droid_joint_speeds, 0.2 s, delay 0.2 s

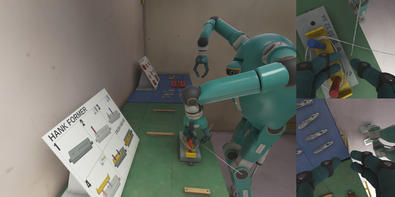R joints 134 81 -123 140 -76 61 92, 300 -222 190, 0 0 -100, -94 34 0, 16, tips 0 -17 145, 12 16 147, -12 16 147. L joints 49 86 -54 79 -66 83 154, 389 474 71, -18 -33 -93, -89 45 1, 17, tips 0 17 146, 12 -16 147, -12 -16 147. Torso joints 477. Base. Camera 488 1163 494, 14 -93 -33, -99 -14 -3

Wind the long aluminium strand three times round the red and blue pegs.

[0.00, 0.00, 0.00, 0.00, 0.00, 0.00, 0.00, 0.87, 0.000, 0.000, 0.000, 0.000, 0.000, 0.000, 0.000, 0.000, 0.000, -0.03, 0.10, 0.02, 0.08, 0.05, 0.01, -0.01, 0.88, 0.000, 0.000, 0.000, 0.000, 0.000, 0.000, 0.000, 0.000, 0.000, 0.000, 0.000, 0.000, 0.00]
